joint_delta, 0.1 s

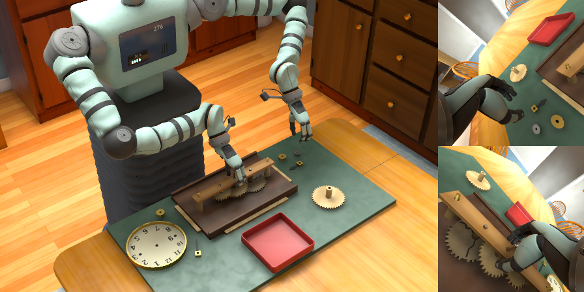R joints 62 13 -81 94 54 -107 130, 415 69 87, 0 0 -100, 100 0 0, 43, tips 13 11 105, 18 67 105, 4 67 105. L joints 30 81 -53 124 46 -61 87, 416 319 127, 0 0 -100, -100 1 0, 29, tips 13 -19 104, 20 -60 105, 5 -60 105. Torso joints 287. Base. Camera 1453 -682 1264, -64 43 -63, 58 81 -3

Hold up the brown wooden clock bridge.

R500501500501500500500500t500499500i500500500m500500500 L500500500500500499500501t500501500i500501500m500501500 B500500500
